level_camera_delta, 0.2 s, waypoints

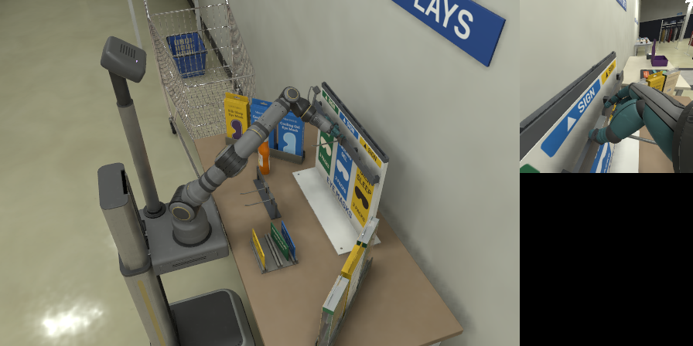R 257 957 1240, 75 62 22, 28 0 -96, 31, tips 12 9 104, 12 70 105, 5 36 63. Base. Camera 1344, -2 68 73, 100 3 0

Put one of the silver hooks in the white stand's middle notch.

R467491509500500499494t501508500i501492500m500500499 B500500500
